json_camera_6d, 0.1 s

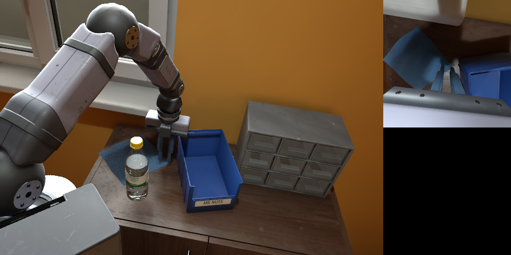R -88 96 993, -12 77 63, 98 18 -4, 18. Camera 738, 10 -78 -62
{"arm": {"position": [-0.088, 0.096, 0.993], "rotation": [0.146, -0.614, 0.776, 0.982, 0.183, -0.040], "gripper": 0.018}}

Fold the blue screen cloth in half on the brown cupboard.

{"arm": {"position": [-0.096, 0.075, 0.978], "rotation": [0.202, -0.600, 0.774, 0.974, 0.206, -0.094], "gripper": 0.018}}
